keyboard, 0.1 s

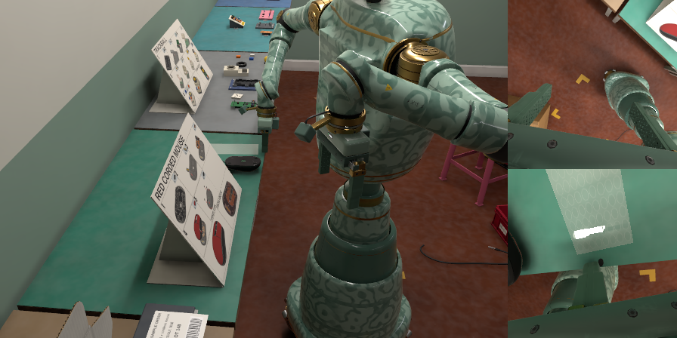R 32 889 1541, -3 98 -19, 9 19 98, 0. L 152 526 780, 0 100 0, -31 0 95, 110. Base. Camera 903, 0 53 85, 100 1 0

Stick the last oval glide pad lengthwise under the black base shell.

R> r2 s1
